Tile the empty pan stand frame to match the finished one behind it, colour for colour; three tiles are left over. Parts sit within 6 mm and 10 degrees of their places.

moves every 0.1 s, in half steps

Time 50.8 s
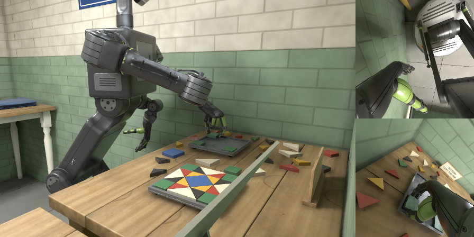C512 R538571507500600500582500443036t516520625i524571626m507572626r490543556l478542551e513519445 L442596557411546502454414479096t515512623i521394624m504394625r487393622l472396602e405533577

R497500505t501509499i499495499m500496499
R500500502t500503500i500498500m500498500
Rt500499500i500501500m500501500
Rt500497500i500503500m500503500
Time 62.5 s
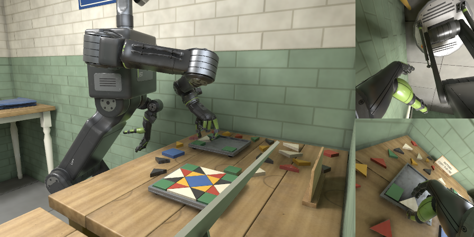C512 R528571496500600500582500443042t515518624i524575625m507576625r490541564l478540557e517502437 L442596557411546502454414479096t515512623i521394624m504394625r487393622l472396602e405533577

Rr500500502
Rl500500502
R502498500r500500501l500500502
R502490500
R500484498t500498500i500502500m500501500
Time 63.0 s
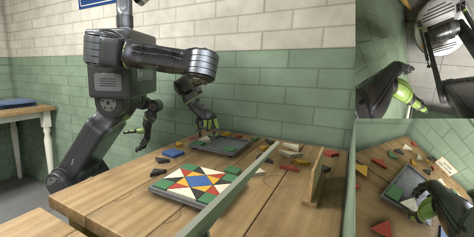C512 R529570496500600500582500443042t515518624i524575625m507576625r490541566l478539559e517501437 L442596557411546502454414479096t515512623i521394624m504394625r487393622l472396602e405533577

R501482494
R504482491t500499500
R508488482
R512496471
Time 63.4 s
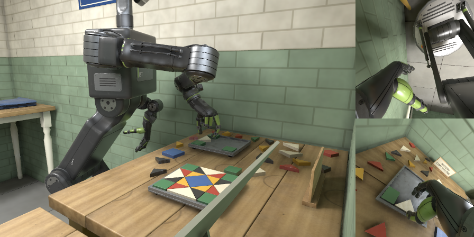C512 R530567493500600500582500443045t515517624i524577625m507577625r490541566l478539559e517499434 L442596557411546502454414479096t515512623i521394624m504394625r487393622l472396602e405533577

R524498442500496500500
R538498410500494500500e476468409
R544500394500494500500
R548498391500494500500
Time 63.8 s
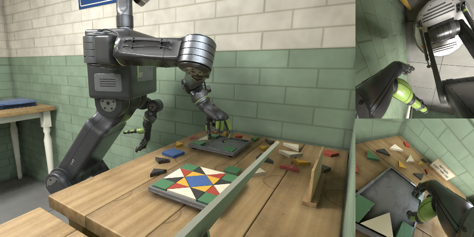C512 R538567474500600500585500447045t515517624i524577625m507577625r490541566l478539559e512494417 L442596557411546502454414479096t515512623i521394624m504394625r487393622l472396602e405533577

R548498391500492500500e449470407
R546498392500492500500
R546498392500494500500
R546500392500494500500
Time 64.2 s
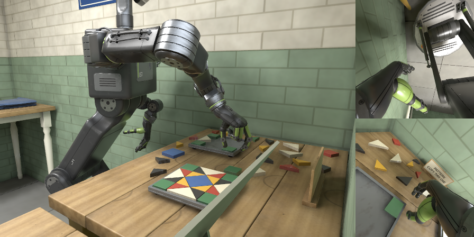C512 R549567449499600500588501452045t515517624i524577625m507577625r490541566l478539559e499489398 L442596557411546502454414479096t515512623i521394624m504394625r487393622l472396602e405533577

R546504394500494498500e445490444
R545508396500494498500e454490459
R539508414e462492467
R529506434500496500500
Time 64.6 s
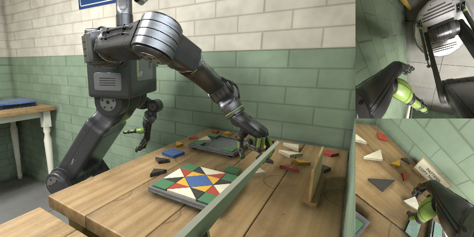C512 R557568430500600500589500455045t515517624i524577625m507577625r490541566l478539559e489487388 L442595557411546502454414479096t515512623i521394624m504394625r487393622l472396602e405533577

R518504461
R510502481
hold
hold
hold
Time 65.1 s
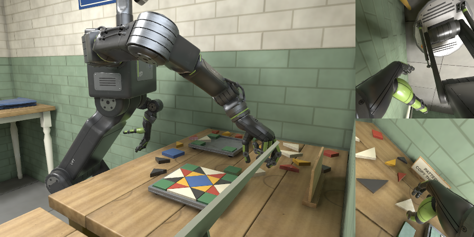C512 R559569424500600500590500456045t515517624i524577625m507577625r490541566l478539559e487488386 L442596557411546502454414479096t515512623i521394624m504394625r487393622l472396602e405533577

hold
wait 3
R501498504
hold
hold
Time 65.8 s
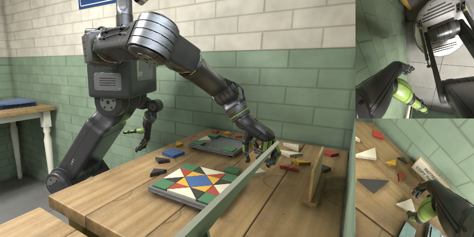C512 R559569424500600500590500456045t515517624i524577625m507577625r490541566l478539559e487488387 L442596557411546502454414479096t515512623i521394624m504394625r487393622l472396602e405533577

R500498502
hold
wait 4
R502510500
R502522500
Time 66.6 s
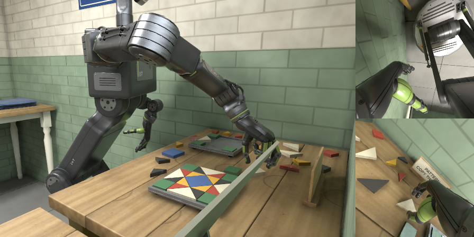C512 R560571424500600500590500456045t515517624i524577625m507577625r490541566l478539559e487488387 L442596557411546502454414479096t515512623i521394624m504394625r487393622l472396602e405533577

R500526500
R500522500
R500514502
R500508502t500505500i500495500m500495500
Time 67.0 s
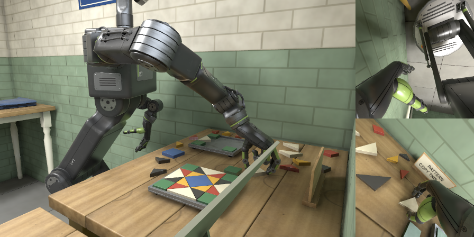C512 R560575424500600500590500456045t515517624i524577625m507576625r490541566l478539559e488491387 L442596557411546502454414479096t515512623i521394624m504394625r487393622l472396602e405533577

hold
Rt500505500i500495500m500495500
Rt500504500i500495500m500495500
Rt500504500i500495500m500495500
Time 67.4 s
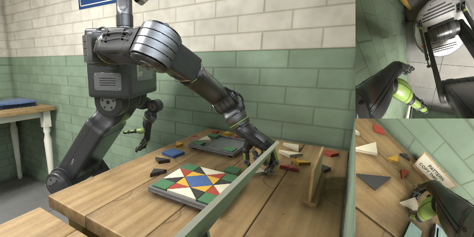C512 R560576424500600500590500456033t515522625i524570625m507571626r490541566l478539559e488492387 L442596557411546502454414479096t515512623i521394624m504394625r487393622l472396602e405533577

Rt500499500i500495500m499500500
Ri500498500
Rt500505499m500497499
Rt500510498i499497499m500494498r500500497l501500498
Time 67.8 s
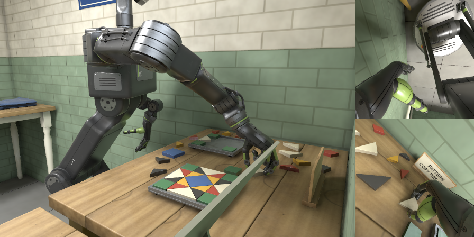C512 R560576424500600500590500456033t515521624i524568625m506570626r490541566l478539559e488491387 L442596557411546502454414479096t515512623i521394624m504394625r487393622l472396602e405533577

Rt500507499i499499499m500496499
Rt500506499i499498499m500496499r500500497l501500497
R500492500t501507499i500497499r500500497
R500482502t501508499m500495499l500500498
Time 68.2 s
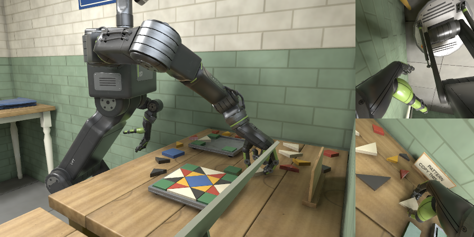C512 R560575424500600500590500456031t515523624i524568625m506569625r490540562l479539556e488491387 L442596557411546502454414479096t515512623i521394624m504394625r487393622l472396602e405533577

R499472504500498500500r500500497l500500498
R497468507500494500500i499496500r500500497l500501498e493476495 Le500502500
R496464511500490500500t500508498l501501498
R490466521500484500500r500501497l500501498
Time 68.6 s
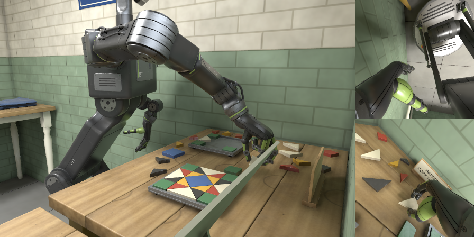C512 R559568426500600500592500462030t515523624i524567626m506569626r490540559l479540554e487487386 L442596557411546502454414479096t515512623i521394624m504394625r487393622l472396602e405533577

R478478540500468500500
R466492561500450500500
R460500572500442500500r500501499l500501498e490492494
R461500574500440500500e495488497
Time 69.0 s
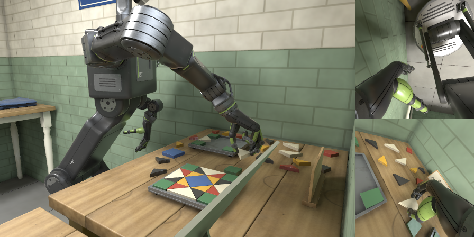C512 R551566440500600499600500499030t515523624i524567626m506569626r490542557l478541552e484485385 L442596557411546502454414479096t515512623i521394624m504394625r487393622l472396602e405533577

R461498574500438500500t500509499m500495498r499501499e500484500
R461498574500438502500t500510498m500494498r499501499
R461500574502438502500t500511498i499495499
R461502574502438502500
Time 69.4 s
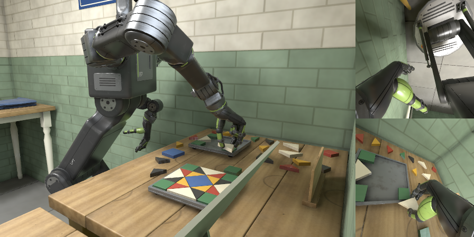C512 R542566456500600500589500545030t515523624i524567626m506569625r490543556l478542551e486482386 L442596557411546502454414479096t515512623i521394624m504394625r487393622l472396602e405533577

R458502573500438500500
R460504570500440500500e531488528
R468506560500450500500e528496525
R477506544500464500500e523494520
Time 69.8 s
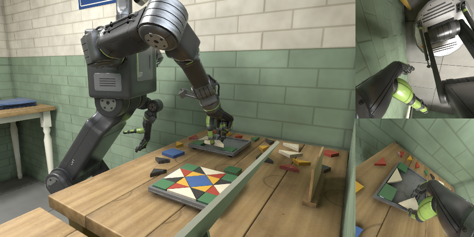C512 R534567470501600499564500577030t515524624i524567626m506569625r490543556l478542551e492479391 L442596557411546502454414479096t515512623i521394624m504394625r487393622l472396602e405533577

R485504526500478502500e516496515
R495502513500488502500t500507499i500497499m500496499e508498507
Re506498507
hold
